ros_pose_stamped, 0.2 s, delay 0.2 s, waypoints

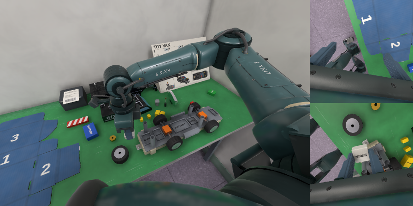R 375 -61 144, 0 0 -100, 96 -29 0, 33. L 298 378 197, -1 1 -100, 87 -49 -1, 110. Base. Head -25 43. Camera 105 -35 518, 67 -31 -68, -42 -91 0
right_pose: {position: {x: 0.3745, y: -0.0615, z: 0.1439}, orientation: {x: -0.805, y: -0.594, z: -0.001, w: 0.000}}
right_gripper: {position: 0.0326}
left_pose: {position: {x: 0.2985, y: 0.3776, z: 0.1973}, orientation: {x: -0.864, y: -0.503, z: 0.002, w: 0.005}}
left_gripper: {position: 0.1100}
base: {forward: 0.0000, left: 0.0000, turn_left: 0.000}
head: {pan: -0.436, tilt: 0.747}

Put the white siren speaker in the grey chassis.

right_pose: {position: {x: 0.3769, y: -0.1745, z: 0.1567}, orientation: {x: -0.935, y: -0.354, z: 0.001, w: -0.001}}
right_gripper: {position: 0.0000}
left_pose: {position: {x: 0.2983, y: 0.3773, z: 0.1978}, orientation: {x: -0.866, y: -0.501, z: 0.004, w: 0.002}}
base: {forward: -0.0006, left: 0.0002, turn_left: 0.000}
